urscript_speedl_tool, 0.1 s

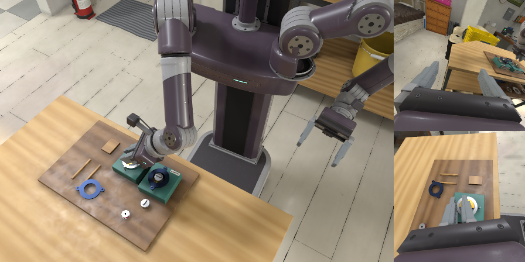R -201 778 514, -69 69 21, 27 -1 96, 14. L 323 756 510, -58 24 -77, -81 -12 57, 94. Base. Camera 876, -1 79 61, 100 1 0

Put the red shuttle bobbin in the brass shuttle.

speedl(in_tool([-0.045, -0.196, -0.025, 0.15, 0.04, -0.14]), a=5) # right
rq_move(135) # right
speedl(in_tool([0.000, 0.000, 0.000, 0.00, 0.00, 0.00]), a=5) # left
rq_move(0) # left
set_base([0.000, 0.000, 0.00])
